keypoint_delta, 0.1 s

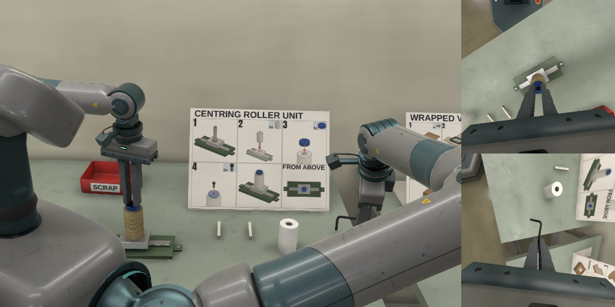R 319 625 975, 8 93 37, 19 -37 91, 4. L -225 655 1083, 0 100 0, -94 0 34, 16. Base. Camera 1625, 1 43 90, 100 -3 0

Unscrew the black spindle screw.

R500500500501498504499502496 L500501500515500518487500482 B500500500
